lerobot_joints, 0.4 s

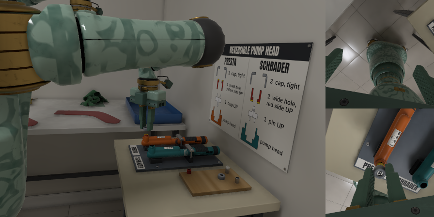R joints 107 23 -102 94 -114 95 -145, 512 -81 90, 0 0 -100, 10 -99 0, 19. L joints 137 40 -98 105 163 -122 107, 439 174 320, 0 0 -100, 0 -100 0, 110. Torso joints 263. Base. Camera -16 -592 330, 74 63 -24, 65 -75 6
{"right_j1.pos": 107.1, "right_j2.pos": 23.0, "right_j3.pos": -102.5, "right_j4.pos": 93.6, "right_j5.pos": -113.6, "right_j6.pos": 95.1, "right_j7.pos": -144.9, "right_grip.pos": 17, "left_j1.pos": 137.4, "left_j2.pos": 40.0, "left_j3.pos": -97.8, "left_j4.pos": 104.7, "left_j5.pos": 162.9, "left_j6.pos": -121.7, "left_j7.pos": 107.1, "left_grip.pos": 100, "t1.pos": 263.2, "forward.pos": 0.0, "left.pos": 0.0, "turn_left.pos": 0.0}

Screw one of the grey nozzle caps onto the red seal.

{"right_j1.pos": 106.2, "right_j2.pos": 23.1, "right_j3.pos": -102.8, "right_j4.pos": 93.6, "right_j5.pos": -114.2, "right_j6.pos": 94.2, "right_j7.pos": -144.5, "right_grip.pos": 10, "left_j1.pos": 137.4, "left_j2.pos": 40.0, "left_j3.pos": -97.8, "left_j4.pos": 104.7, "left_j5.pos": 162.9, "left_j6.pos": -121.7, "left_j7.pos": 107.1, "left_grip.pos": 100, "t1.pos": 263.2, "forward.pos": -0.1, "left.pos": -0.1, "turn_left.pos": 0.0}
